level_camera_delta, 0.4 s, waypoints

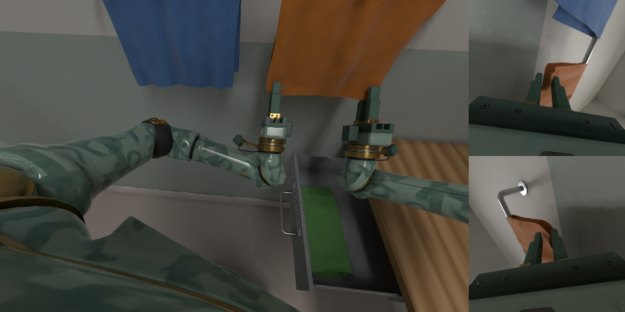R 318 256 364, 5 -67 74, 4 74 67, 18. L 101 259 386, 7 -66 75, -7 -75 -66, 18. Base. Head 26 54. Camera 1301, 0 81 58, 100 0 0

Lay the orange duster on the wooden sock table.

R500506492500500500483 L500506492500500500483 B500500500
